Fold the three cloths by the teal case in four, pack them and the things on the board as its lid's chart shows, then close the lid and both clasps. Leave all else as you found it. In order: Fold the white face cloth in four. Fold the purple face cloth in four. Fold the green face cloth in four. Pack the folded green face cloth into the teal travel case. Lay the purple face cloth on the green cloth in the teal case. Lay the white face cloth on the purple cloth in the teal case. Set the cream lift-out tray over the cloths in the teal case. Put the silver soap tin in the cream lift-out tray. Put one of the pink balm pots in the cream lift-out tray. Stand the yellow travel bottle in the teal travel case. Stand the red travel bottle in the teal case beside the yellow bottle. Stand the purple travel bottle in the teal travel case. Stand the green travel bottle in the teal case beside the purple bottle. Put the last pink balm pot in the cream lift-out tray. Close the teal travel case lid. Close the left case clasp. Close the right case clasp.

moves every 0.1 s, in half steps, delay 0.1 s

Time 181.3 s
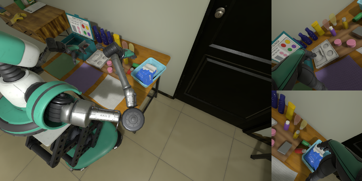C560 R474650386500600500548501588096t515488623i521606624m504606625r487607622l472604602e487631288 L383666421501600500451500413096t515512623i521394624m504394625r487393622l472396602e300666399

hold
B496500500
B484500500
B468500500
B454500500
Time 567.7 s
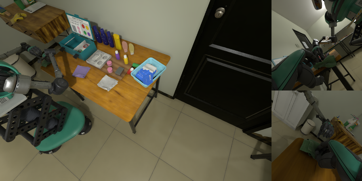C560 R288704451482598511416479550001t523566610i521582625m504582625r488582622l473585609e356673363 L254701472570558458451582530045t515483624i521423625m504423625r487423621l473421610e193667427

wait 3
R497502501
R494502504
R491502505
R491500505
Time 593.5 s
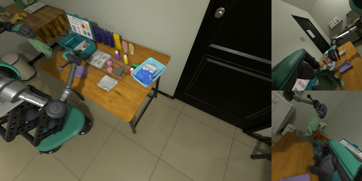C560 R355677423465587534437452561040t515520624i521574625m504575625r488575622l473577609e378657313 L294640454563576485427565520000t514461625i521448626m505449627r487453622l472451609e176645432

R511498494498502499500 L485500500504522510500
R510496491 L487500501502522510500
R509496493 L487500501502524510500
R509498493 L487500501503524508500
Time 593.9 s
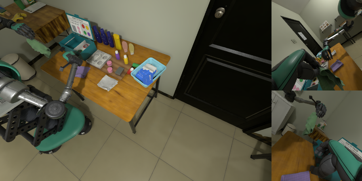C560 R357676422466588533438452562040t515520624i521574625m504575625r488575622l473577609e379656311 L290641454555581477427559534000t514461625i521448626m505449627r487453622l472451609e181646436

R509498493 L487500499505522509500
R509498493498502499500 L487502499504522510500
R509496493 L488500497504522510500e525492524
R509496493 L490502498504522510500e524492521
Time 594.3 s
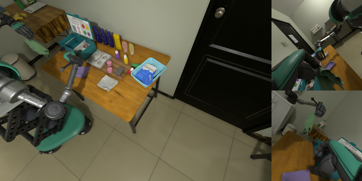C560 R359676420466588533438453563040t515520624i521574625m504575625r488575622l473577609e379655310 L287641454545585471430553548000t514461625i521448626m505449627r487453622l472451609e186646441

R510498491 L488502497507522509500
R510498491499502497500 L488502497508522508500
R509498493 L486504496509522508500
R509496493 L487506495509522508500
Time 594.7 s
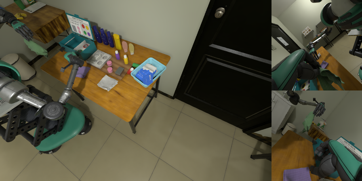C560 R361676419467588533438453563040t515520624i521574625m504575625r488575622l473577609e379654309 L284642453535589469435547561000t514461625i521448626m505449627r487453622l472451609e191645444

R509498493 L487508495509520508500
R509498493 L489508495509520508500
R509496493498502499500 L489508495511522509500
R509496493 L491510496511522509500
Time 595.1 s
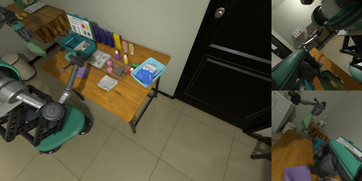C560 R363675417468589533438454564040t515520624i521574625m504575625r488575622l473577609e379653308 L281644452525592471443538573000t514460625i521448626m505449627r487453622l472451609e195644447

R509496493 L493512495509522508500
R509498493 L496514494509520508500
R509498493 L502516496510514507500
R510498491498502499500 L512518497510506507500
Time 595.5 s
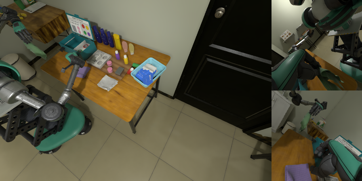C560 R365674416468589533439455565040t515520624i521574625m504575625r488575622l473577609e379653307 L280647451515596475453529583000t514460625i521448626m505449627r487453622l472451609e199644449

R512496492 L532524492510498507500
R511496494 L549528486510490507500
R509498493 L556530485510486507500
R509498493501502498500 L553528488508482506500
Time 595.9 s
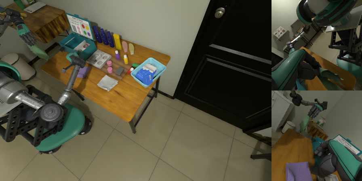C560 R367674415469589532439455566040t515520624i521574625m504575625r488575622l473577609e379652306 L285652450510598482452521585000t514460625i521448626m505449627r487453622l472451609e204645450

R509496493 L550528489509480504500
R508496492498500499500 L549528488507478503500e511504500
R509498493498500499500 L546526489507476503500
R509498493 L543526492507476505500
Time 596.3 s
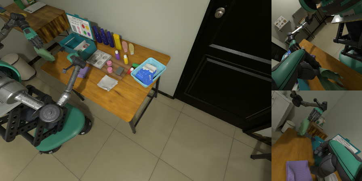C560 R369673413470590532439456566040t515520624i521574625m504575625r488575622l473577609e378651305 L296658448508599489440514579000t514460625i521448626m505449627r487453622l472451609e208646451

R509498493500502500500 L541526491505476504500
R509496493498502499500e503490493 L536524491506476502500
R509496493 L534522493505476504500
R509496493 L533520494505476504500
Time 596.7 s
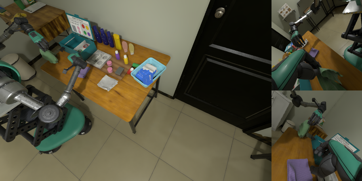C560 R372673412471590532440457567040t515520624i521574625m504575625r488575622l473577609e378650304 L305663446506600494427509568000t514460625i521448626m505449627r487453622l472451609e211648451

R509498493 L531520494505476504500
R509498493498502499500 L529520493505476504500
R509498493 L527520494505476504500
R509496493 L524518495503476503500m500512493
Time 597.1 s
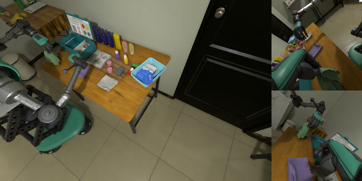C560 R374673410471590532440457568040t515520624i521574625m504575625r488575622l473577609e379650303 L311668445503600498416504554000t514460625i521448626m505449627r487453622l472451609e213649451

R507498494 L519514495503480503500
R506498496 L512508497501486503500
R503498497 L505504498502492501500
hold
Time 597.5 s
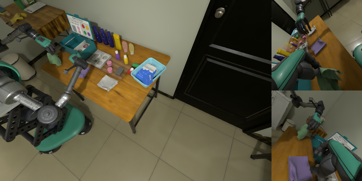C560 R376672409472591531440458568040t515520624i521574625m504575625r488575622l473577609e378649303 L315671444500600499409500541000t514461625i521448626m507449627r487453622l472451609e215650450

hold
hold
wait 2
L504504500500496500500
L510508498500490500500
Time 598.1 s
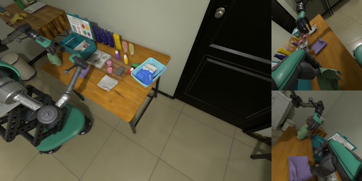C560 R375672409472591531440458568040t515520624i521574625m504575625r488575622l473577609e378649302 L316671444501600500408501540000t514461625i521448626m507449627r487453622l472451609e215651450

L517514496500484500500
L519516495500480500500
L521518496500480500500
L521518496500478500500
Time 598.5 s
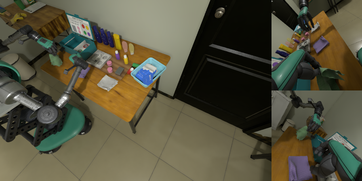C560 R375672409472591531440458568040t515520624i521574625m504575625r488575622l473577609e378649302 L319674444500600500405500531000t514461625i521448626m507449627r487453622l472451609e216652450

L519518495500478500500
L520518493502478501500
L520518493502478501500
L519518495500478500500
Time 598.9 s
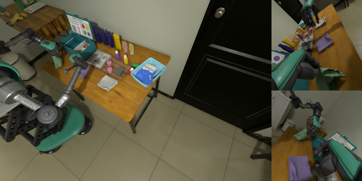C560 R375672409472591531440458568040t515520624i521574625m504575625r488575622l473577609e378649302 L323678443500600500401500516000t514461625i521448626m507449627r487453622l472451609e219654448

L519516497500478500500
L519518497500478500500
L519516495501478498500
L519516495501478498500
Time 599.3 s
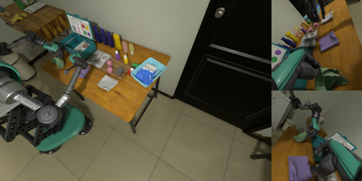C560 R375672409472591531440458568040t515520624i521574625m504575625r488575622l473577609e378649302 L327682442499600500400499500000t514461625i521448626m507449627r487453622l472451609e222657447

L517516496502478501500
L517516496502478501500
L517516496500478500500
L517516496500478500500
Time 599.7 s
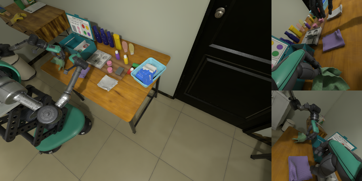C560 R375672409472591531440458568040t515520624i521574625m504575625r488575622l473577609e378649302 L331685441500600500402500482000t514461625i521448626m508449626r487453622l472451609e226660445

L517516496500478500500e519508495
L519514495500478500500
L519514497501480498500
L517514496503480499500
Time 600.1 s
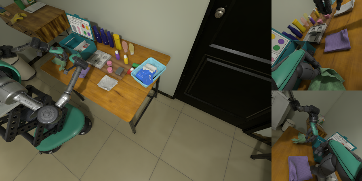C560 R375672409472591531440458568040t515520624i521574625m504575625r488575622l473577609e378650302 L335688441500600499405499468000t514461625i521448626m508449626r487453622l472451609e229661444

L515514495502478501500
L515514495500478500500
L515516495500478500500
L514516497500478500500
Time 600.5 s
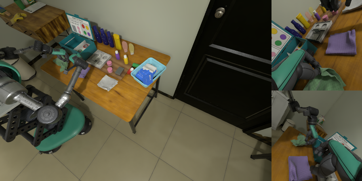C560 R375672409472591531440458568040t515520624i521574625m504575625r488575622l473577609e378650302 L338691440500600500411500454000t514461625i521448626m508449626r487453622l472451609e234664441

L514514497500478500500
L514514497500478500500
L513514495500478500500
L510516496502478501500
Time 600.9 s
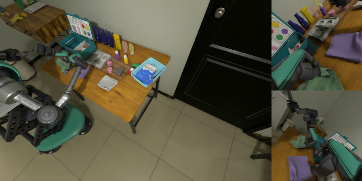C560 R375672409472591531440458568040t515520624i521574625m504575625r488575622l473577609e378650303 L341695439500600499420500440000t514461625i521448626m508449626r487453622l472451609e238666438

L510516496503478499500
L510514498500478500500
L507512499500482500500
L504508500500488500500
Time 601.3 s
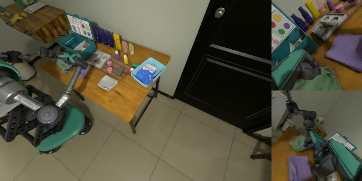C560 R375672409472591531440458568040t515520624i521574625m504575625r488575622l473577609e378650303 L343698439500600500430500428000t514461625i521448626m508449626r487453622l472451609e243668434

L503504499
L500500500500498500500
L500500500
hold
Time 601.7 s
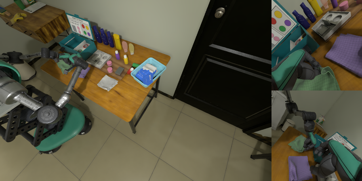C560 R375672409472591531440458568040t515520624i521574625m504575625r488575622l473577609e378650303 L344699439500600500434500425000t514461625i521448626m508449626r487453622l472451609e244669433

Li497523489
L498498499503500499500t504474488i498514494m497506496r500494501l499495501
L499496497503500497500t502497497i499497499m497493499r499487501l499487501
L499496497503500497500t501514499i500485499m498487499r500479500l500480501
L499496497503500497500t502517500i501483500m499482500r500484499l501485500
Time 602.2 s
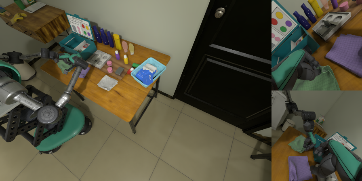C560 R375672409472591531440458568040t515520624i521574625m504575625r488575622l473577609e378650302 L344699438501600501434501425000t514460624i520446626m505445625r487444622l471442610e244669433

L499496497504500495500t500517501i501485500m499487500r501490499l501493499
L499494497504500495500t500507500i500494500r501496500l501495499
L500494500505500498500t500501500
L499494502505500498500i500501500m500497500r500499500
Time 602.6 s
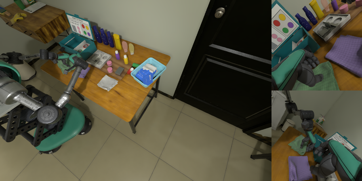C560 R375672409472591531440458568040t515520624i521574625m504575625r488575622l473577609e378650302 L344698438504600504435505425031t515477624i521430626m504432625r488431622l472430610e243669433

Li500501500m500497500
hold
Lm500497500
hold
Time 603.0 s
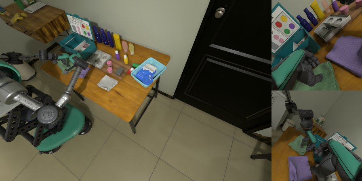C560 R375672409472591531440458568040t515520624i521574625m504575625r488575622l473577609e378650302 L344698438504600506435508425030t515476624i521431626m504431625r488430621l472428610e242669433

L501496503m500497501
L501480503498502499500e502490510
L499462502499504497500e503486514
L497450503501510498500e499484517
L495448502500514500500m500501500e495484517
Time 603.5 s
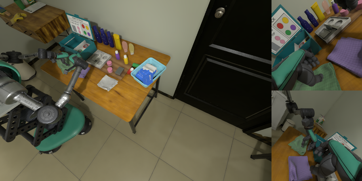C560 R375672409472591531440458568040t515520624i521574625m504575625r488575622l473577609e378650302 L344694438506600506434508426031t515476624i521431626m504429626r488430621l472428610e242668434

L490458504500522500500
L482474506500528500500m500502500
L476484510500532500500
L472484514498532499500
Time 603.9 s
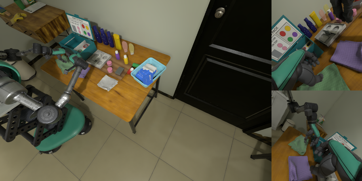C560 R375672409472591531440458568040t515520624i521574625m504575625r488575622l473577609e378649302 L341685439507600505422509439031t515476624i521431626m504430626r488430621l472428610e237665439

L467486516498532499500
L462490519500532500500
L457492519500532500500
L456492521498532499500
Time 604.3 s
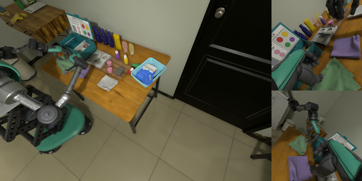C560 R375672409472591531440458568040t515520624i521574625m504575625r488575622l473577609e378649302 L335683442508600504411509456030t515476624i521431626m504430626r488430621l472428610e228662443

L456492522498532499500
L456494522500532500500
L456496522500532500500
L456496522499532502500
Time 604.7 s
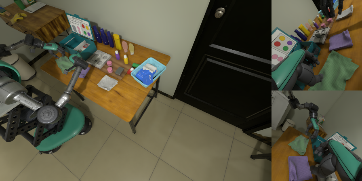C560 R375672409472591531440458568040t515520624i521574625m504575625r488575622l473577609e378649302 L325682447509600502402509481030t515476624i521431626m504430626r488430621l472428610e213657446

L458498521498532499500
L461500520498532499500
L461502520499532497500
L463500521499532497500
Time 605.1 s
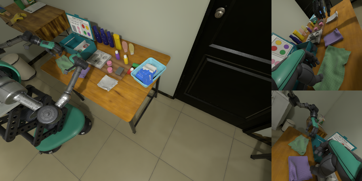C560 R375672409472591531440458568040t515520624i521574625m504575625r488575622l473577609e378649303 L317682451509600499400509501030t515476624i521431626m504430626r488430621l472428610e206653446

L463502521497532497500
L463502521497532497500
L460502522497532497500
L460502522499532497500
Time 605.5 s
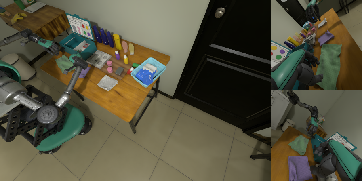C560 R375672409472591531440458568040t515520624i521574625m504575625r488575622l473577609e378649302 L310682455512599496404512523030t515476624i521431626m504430626r488430621l472428610e201650446

L460504522500532496500
L461506520500532496500
L460506522497532497500
L461506520497532497500
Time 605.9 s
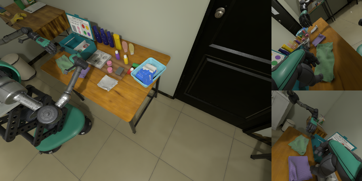C560 R375672409472591531440458568040t515520624i521574625m504575625r488575622l473577609e378649302 L301683460514599492413516547030t515476624i521431626m504430626r488430621l472428610e198649446

L469506517499526497500e502492505
L477504512499520497500
L486502507
hold
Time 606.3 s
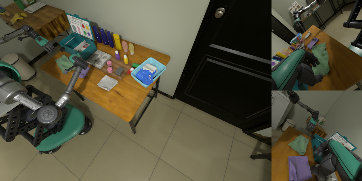C560 R375672409472591531440458568040t515520624i521574625m504575625r488575622l473577609e378649302 L295684463515598488423519561030t515476624i521431626m504431626r488430621l472428610e198648446

hold
hold
L509502499503504503500t500495500i500506500m500506500r500505500l500505500
L517506496506506507500
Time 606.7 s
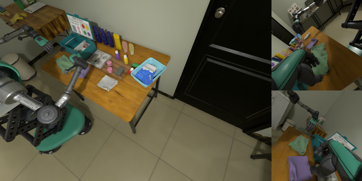C560 R375672409472591531440458568040t515520624i521574625m504575625r488575622l473577609e378649302 L294684463514598488423518561030t515476624i521431626m504431626r488430621l472428610e198648446

L527514494508510508500t500495500i500506500m500506500r500505500l500505500
L530520495509512510500t500495500i500505500m500505500r500505500l500506500
L531526494511514511500i500503500
L529528493511514511500t500497499i500503499m500502499
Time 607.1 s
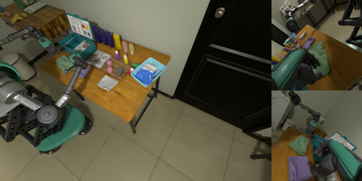C560 R375672409472591531440458568040t515520624i521574625m504575625r488575622l473577609e378649302 L300688462506600494428508569015t516469625i521439626m504439626r488438622l472436610e208650449

L525530491511514511500t500491497i499505498m500503498
L524532490511514511500t499499500i499500500m500500499
L520536489511510509500i500498501
L517538490511504509500m500499501
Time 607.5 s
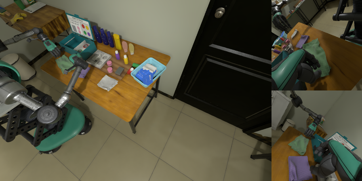C560 R375672409472591531440458568040t515520624i521574625m504575625r488575622l473577609e378649302 L305694461499600500434499575009t515465623i520441625m504441624r488439621l472437610e214650450

L512534492509500508500
L509526493508500506500
L503514497
hold
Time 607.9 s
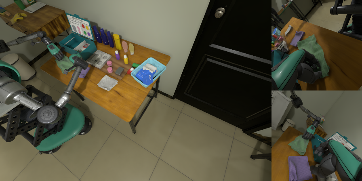C560 R375672409472591531440458568040t515520624i521574625m504575625r488575622l473577609e378649302 L307701460493600507435490575012t515467624i521440626m504440625r488439621l472437610e218652450

L500500500
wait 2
L500500500
L500502500
L500504500
hold
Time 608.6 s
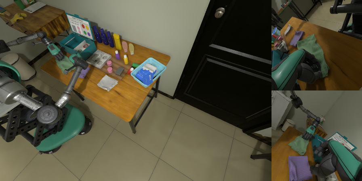C560 R375672409472591531440458568040t515520624i521574625m504575625r488575622l473577609e378649302 L307701460494600507435490575012t515467624i521440626m504440625r488439621l472437610e218652449

L498504499
hold
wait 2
L493504501500496500500
L484502502500494500500i500499500m500499500
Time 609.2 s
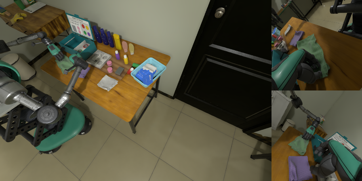C560 R375672409472591531440458568040t515520624i521574625m504575625r488575622l473577609e378649302 L307702460494600507435491575012t515467624i521440625m504440625r488439621l472437610e218652449

L473502502499492502500
L466502503499488502500
L464502502500486500500
L464502504500488500500
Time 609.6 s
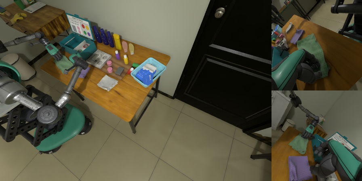C560 R375672409472591531440458568040t515520624i521574625m504575625r488575622l473577609e378649303 L302702460493600506430491570012t515467624i521440625m504439625r488439621l472437610e213652449

L462500501500488500500
L464500504500488500500
L464502504500488500500
L464500504499488502500
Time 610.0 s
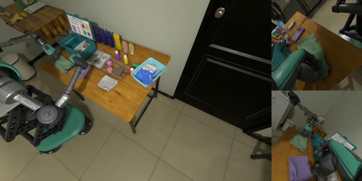C560 R375672409472591531440458568040t515520624i521574625m504575625r488575622l473577609e378649303 L295702461493600506424491564012t515467624i521440625m504439625r488439621l472437610e204651447

L464500502499490502500
L464500502500490500500
L466500503500490500500
L466500503500490500500
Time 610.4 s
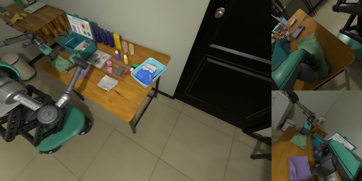C560 R375672409472591531440458568040t515520624i521574625m504575625r488575622l473577609e378649303 L286702461493600505418491557012t515467624i521439625m504439625r488439621l472437610e195649444

L466502503500492500500
L466502503500492500500
L472502504500492500500
L480502502
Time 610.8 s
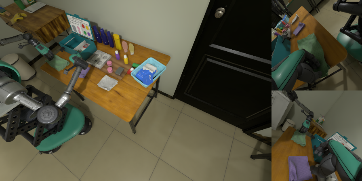C560 R375672409472591531440458568040t515520624i521574625m504575625r488575622l473577609e378649302 L281702462492600504415491552012t515467624i521439625m504439625r488439621l472437610e190647442

L488502502
hold
hold
hold
L500494500502498501500
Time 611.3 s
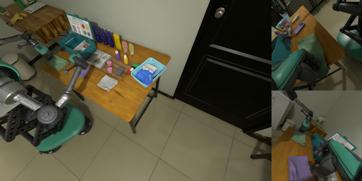C560 R375672409472591531440458568040t515520624i521574625m504575625r488575622l473577609e378649302 L279702462493600504415491551012t515467624i521440625m504439625r488439621l472437610e187646441

L502488501i501500501
L506484501
L512484498i500501500
L519490495
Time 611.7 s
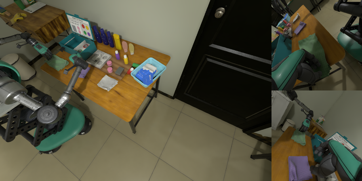C560 R375672409472591531440458568040t515520624i521574625m504575625r488575622l473577609e378649303 L280699462492600505414491551012t515467624i522439626m504439625r488439621l472437610e188645442

L522498494
L518506493
L513510495
L507512494
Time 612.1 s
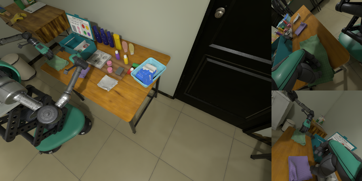C560 R375672409472591531440458568040t515520624i521574625m504575625r488575622l473577609e378649302 L283700461492600505414491551012t515467624i521440626m504439625r488439621l472437610e190647443

L503512497
L501508498
L500504500
hold
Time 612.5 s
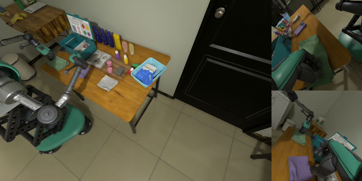C560 R375672409472591531440458568040t515520624i521574625m504575625r488575622l473577609e378649302 L284702461492600505414491551012t515467624i521440626m504439625r488439621l472437610e191648443

Li500499500
hold
hold
L500502500
hold
L500504500
hold
Li500498500
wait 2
L495502502
L490502504
